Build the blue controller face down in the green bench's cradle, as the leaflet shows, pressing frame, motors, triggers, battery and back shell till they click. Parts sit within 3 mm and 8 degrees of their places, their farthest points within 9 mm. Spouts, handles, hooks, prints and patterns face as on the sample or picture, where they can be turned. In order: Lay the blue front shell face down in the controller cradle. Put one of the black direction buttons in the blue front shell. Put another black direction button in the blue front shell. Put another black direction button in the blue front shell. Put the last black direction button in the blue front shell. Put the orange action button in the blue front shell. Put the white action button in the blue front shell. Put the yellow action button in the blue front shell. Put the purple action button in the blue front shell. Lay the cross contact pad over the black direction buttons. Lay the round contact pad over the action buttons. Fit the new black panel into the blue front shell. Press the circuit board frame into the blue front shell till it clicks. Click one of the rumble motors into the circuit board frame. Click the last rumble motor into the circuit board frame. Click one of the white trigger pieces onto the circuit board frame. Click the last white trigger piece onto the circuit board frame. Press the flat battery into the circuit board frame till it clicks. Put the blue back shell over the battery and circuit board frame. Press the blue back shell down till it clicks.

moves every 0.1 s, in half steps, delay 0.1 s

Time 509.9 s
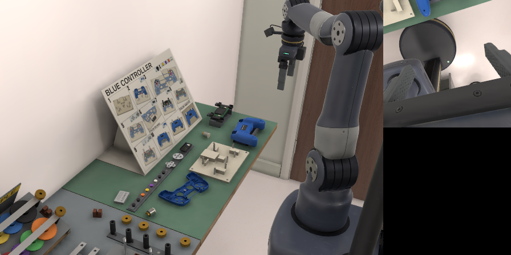C531 R587652580500600501541499591110e604582499

hold
B502495500
B506484498
B511469497
B515457496
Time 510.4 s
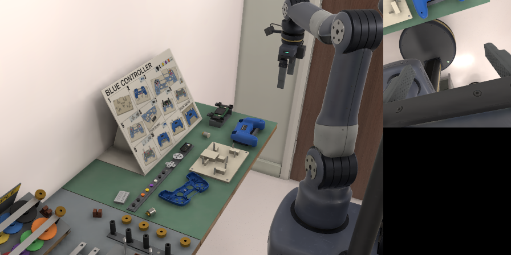C531 R587651585500600501542499591110e604582502

B517451495
B517453495
B515458496
B511470497
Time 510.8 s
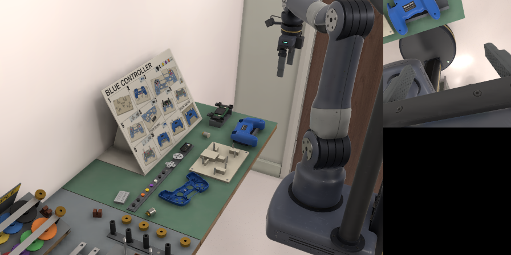C531 R591652608500600501543500590110e606582523

B505486498
hold
hold
hold
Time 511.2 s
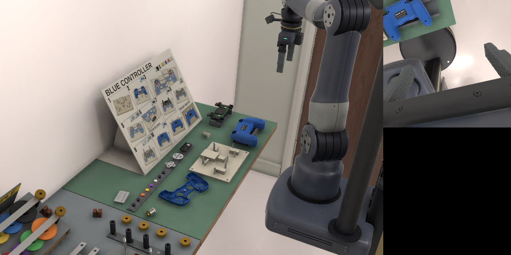C531 R592652613500600501543499590110e607582532

hold
hold
hold
R489506485500494500500
R474516466500488500494
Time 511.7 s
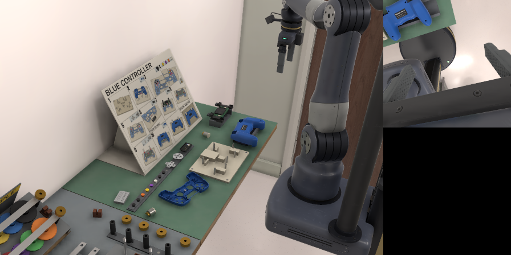C531 R592652613500600501543499590110e607582531

R454526443500478500500
R439534424500470500500
R431540413500466500500
R427544406500464500492
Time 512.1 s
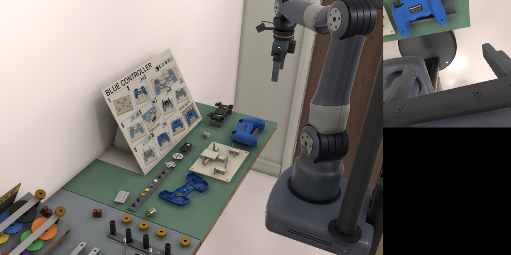C531 R583657602500600501529499596104e609582524

R427544406498464501500
R427544406498464501500
R425544407498464501500
R425544407498462501491
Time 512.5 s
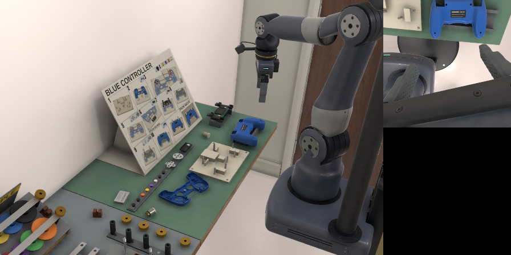C531 R567667582500600501502499600096e614582518

R427544406498462501500
R424544405498464501500
R424544405498464501500
R424546405498462501491
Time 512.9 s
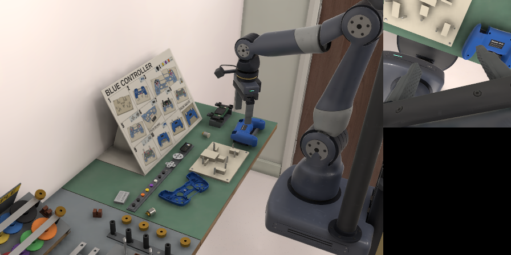C531 R550677561500600501475499597087e615582521

R426544408498464501500
R425546407498464501500
R425544407498464501500
R426544408498464501489
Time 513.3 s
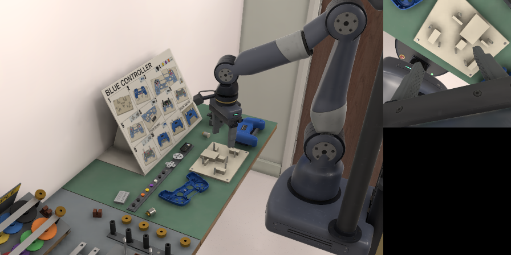C531 R534687541500600501449500586078e603582527

R427544410498464501500
R431542417498468501500
R443538431498472501500
R456536446498478501500
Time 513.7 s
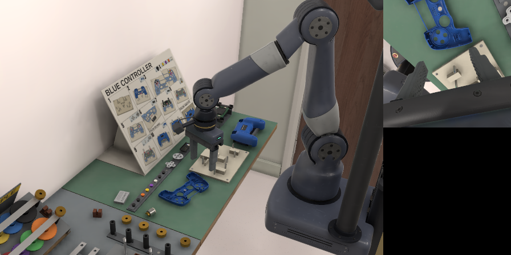C531 R519696521501600501428500570067e584585524

R474530469498488501500
R488526486498494501500
R495514496
hold
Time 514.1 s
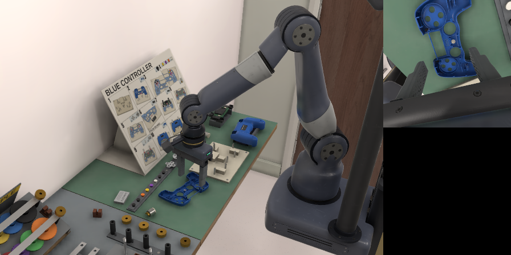C531 R512703513501600500421500561067e574588521

hold
hold
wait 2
R502498503
hold
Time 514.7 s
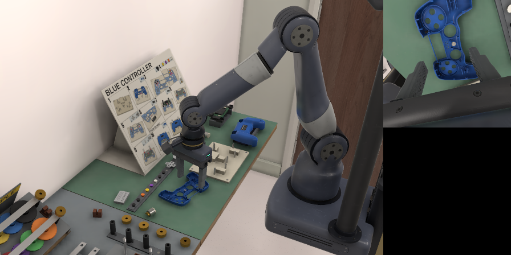C531 R512704513500600500421500561067e574589521

hold
hold
R502514503500506500500
R502530508500510500500
R501536506
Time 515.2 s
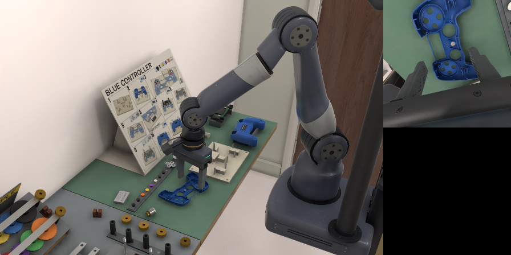C531 R512706514500600500423500563067e573589521

R504536503
R503526501
R501516502
hold
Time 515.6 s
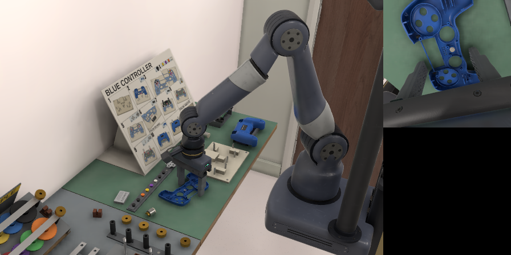C531 R512712514500600500424500565067e568591521

hold
R502500499
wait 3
R501496502
R501492502
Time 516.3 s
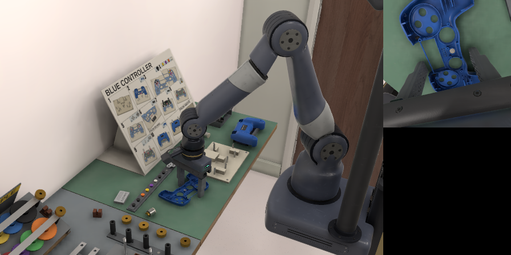C531 R512713514500600500424500565067e567591521

hold
hold
R502498499500502500479
hold
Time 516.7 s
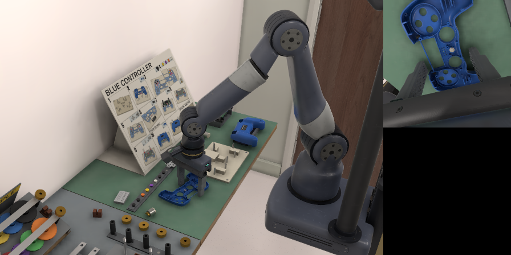C531 R512712514500600500424500565067e568591521

R501498502
hold
hold
hold
R503500501500500500492
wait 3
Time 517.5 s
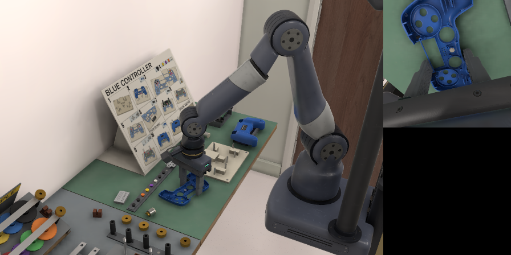C531 R512712514500600500424500565051e568591521

hold
R501488502
R501476502
R502460503501506502500
R505452509501516502500
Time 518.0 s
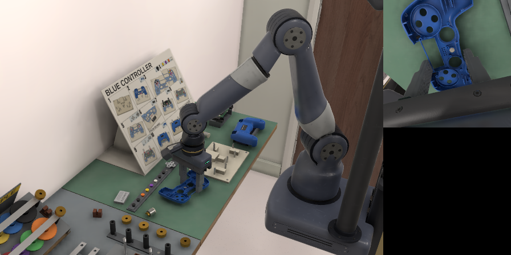C531 R512709514500600500425500566051e570590521

R513450520500542500500
R521454530500568500500
R524470535500582500500
R523482537500586500500
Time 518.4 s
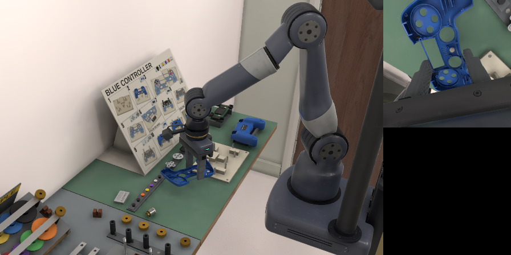C531 R515699519500600500455500589051e579587523

R524492539500586500500
R526498538500586500500
R525500536500584500500
R525500536502586499500
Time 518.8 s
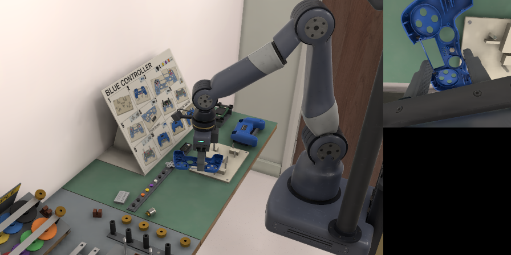C531 R520697527500600500519500598051e584585526

R523498537502586499500
R525500536500588500500
R525500536501586502500
R524498539503586501500
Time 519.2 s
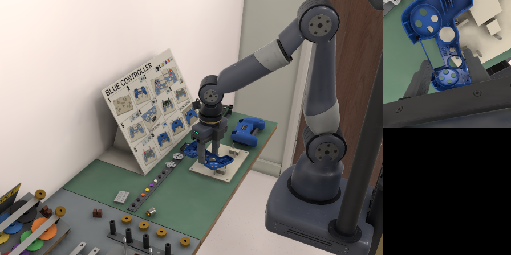C531 R526698535500600500575500566051e588584528

R523498537502586499500
R525500536500586500500
R524500535500584500500
R521500534500576500500
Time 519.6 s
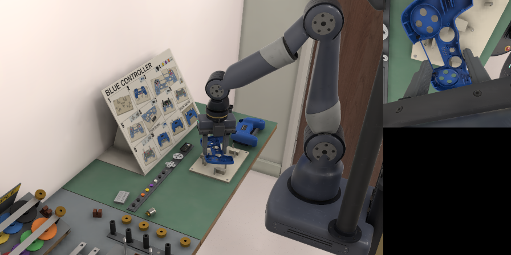C531 R531698543500600500600500507051e592583529

R518504529502564499500
R514506522502552499500
R511510515500536500500
R508512510500520500500
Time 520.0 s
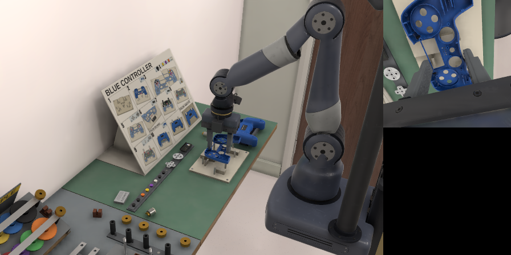C531 R534699549500600500593500462051e593583530

R503508505
R501502502500502500500
hold
hold
R498512501
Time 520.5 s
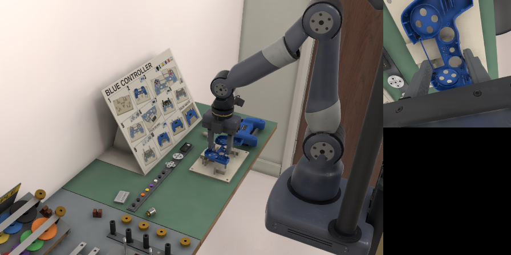C531 R535700550500600500590500457051e592583531

R494522501500502500500
R496526500
R500524500
R501518502
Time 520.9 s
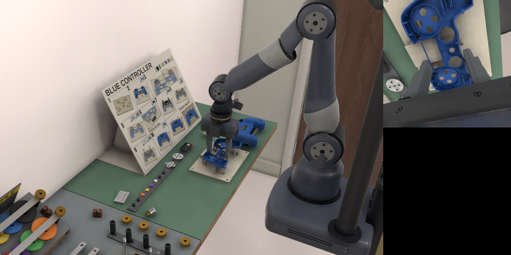C531 R534704550500600500590500456051e588584532

R501512502
R500506500
hold
hold
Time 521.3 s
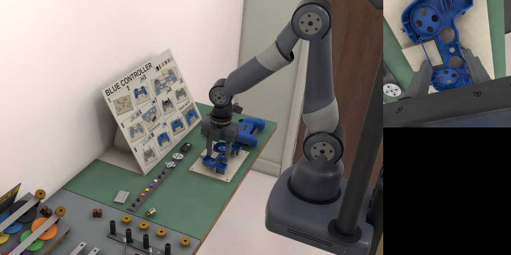C531 R534707550500600500590500456051e586585533

hold
R500500500500500500510
hold
hold
R503498501
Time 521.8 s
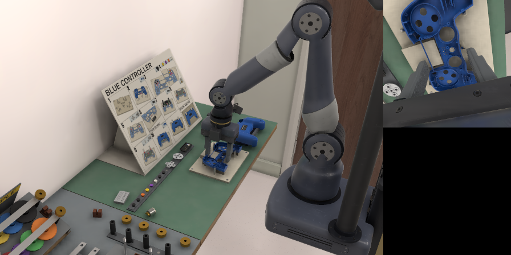C531 R534707550500600500590500456061e586585533

hold
hold
hold
R500504500
R500508500
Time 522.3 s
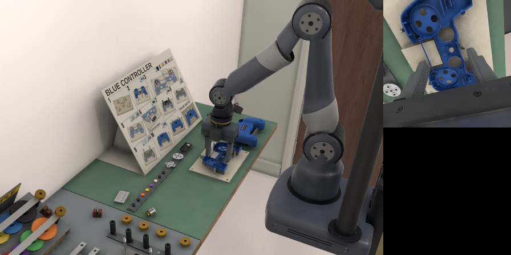C531 R534707550500600500590500456061e586585533

hold
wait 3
R501502502
R501504502
R500500500
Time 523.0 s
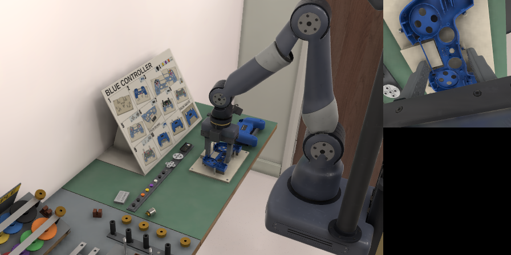C531 R534708550499600500590501456061e585585533

hold
hold
R503500501
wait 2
R501484502
R500468500500496500500
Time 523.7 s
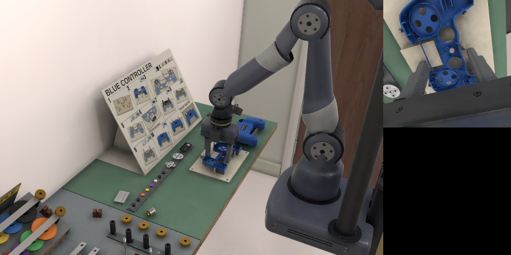C531 R534708550499600500590500456061e585585533

R487458493500482500500
R470460487500464500489
R452472479500438500500
R436488472499418498486
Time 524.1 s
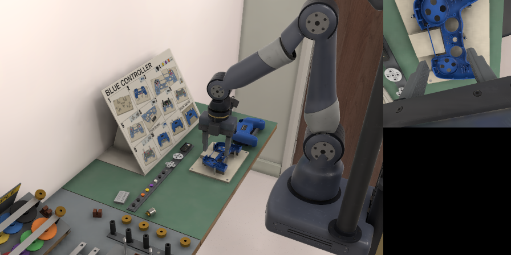C531 R531700548499600500595501469057e589584531

R430498468499408498500
R427502467498404501493
R427502467498404501500
R429502466498406501493
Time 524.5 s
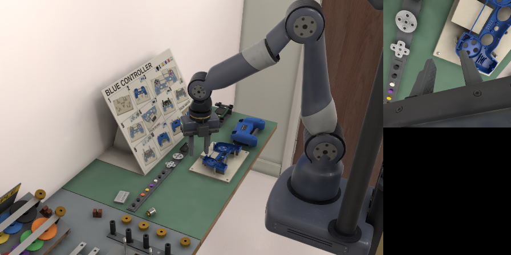C531 R516699542500600500594500535036e579586530

R431504467498408501500
R433506471500412500494
R442512475500424500500
R454518480498438501500
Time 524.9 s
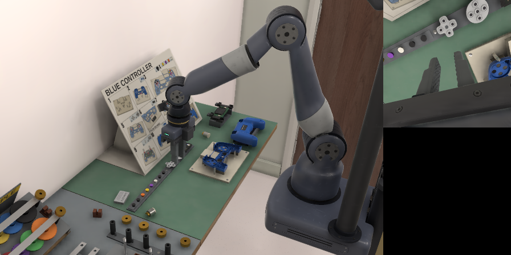C531 R500699534501600500550499587023e567591529

R473522488498460501500
R488522495500480500500
R496514497
hold
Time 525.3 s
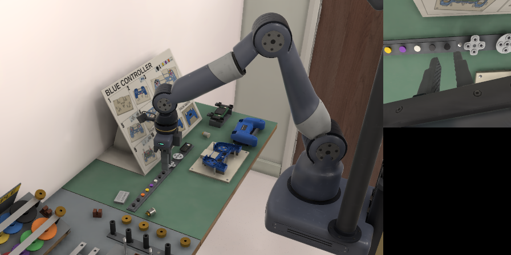C531 R493704531501600500519500598023e560595528

hold
hold
hold
R501510506498500501494
R501522511
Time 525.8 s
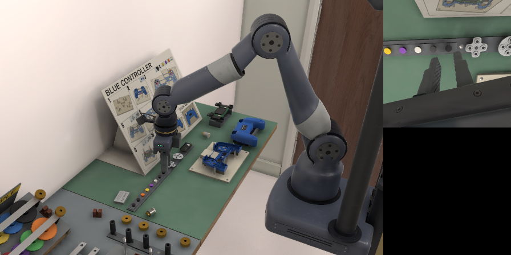C531 R493705531501600500519500598023e559596528

R503526510
R502522503
R503518501
R503514501
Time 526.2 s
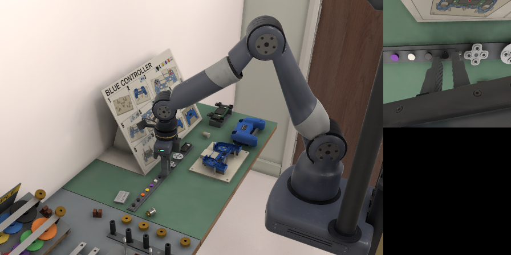C531 R493711532501600500519500598017e557598529

hold
hold
R501500502
R501496502
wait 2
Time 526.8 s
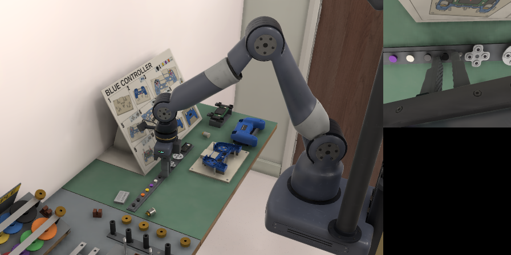C531 R493711532500600500519500598017e556598529

R503498501500500500491
hold
hold
hold
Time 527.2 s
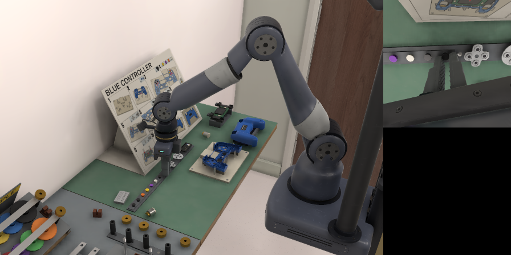C531 R493711533501600500519500598010e556598529

hold
R500498500500500500497
hold
hold
R503498501
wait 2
R501488502
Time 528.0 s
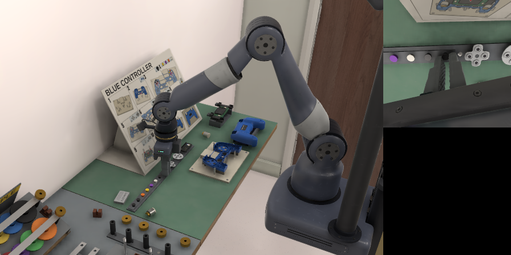C531 R493711532501600500519500598009e556598529

R503476501
R508458502501502502500
R520446507501508502500
R556446519500524500500
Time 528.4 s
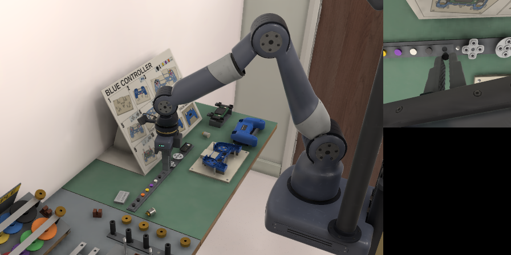C531 R494704533500600500520500598009e559596528

R590458530500540500500
R609476535500546500500
R609492535500546500500
R592500529500540500500
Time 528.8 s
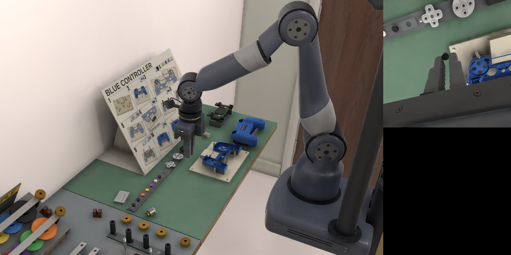C531 R513697539500600500547500588009e576587530

R573502524499532498500
R550508516501522497500
R528510509502512499500
R511508503
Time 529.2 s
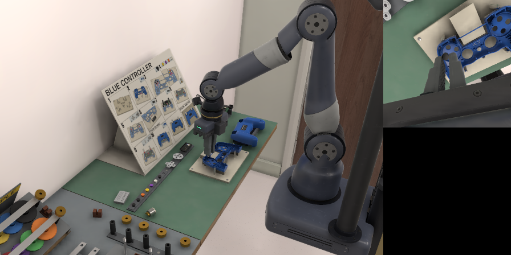C531 R527699543500600500565500576009e588584530

hold
hold
R501498502
R501500502
R500514500500502500500
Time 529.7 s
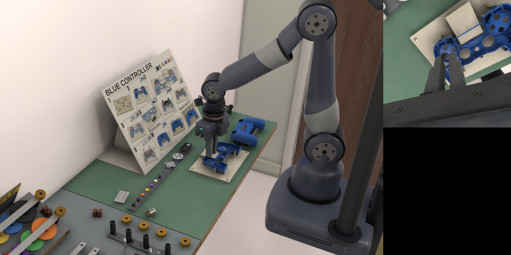C531 R528699544500600500566500576009e588584530

R500528500
R502530499
R503524501
R501512502
